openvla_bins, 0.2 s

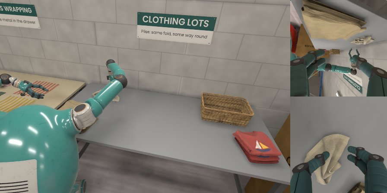R -267 -63 1460, 1 83 56, 31 53 -79, 43, tips 0 -31 145, 12 29 146, -12 29 147. L -714 -26 1193, 85 38 36, -12 -52 85, 65, tips 0 42 146, 12 -41 147, -12 -41 146. Base. Camera 828, 4 -85 -52

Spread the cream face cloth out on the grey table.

131 138 137 123 148 145 87 128 128 128 128 128 128 128 128 128 128 128 128 128 128 128 134 128 128 128 128 128 128 128 128 128 128 128 128
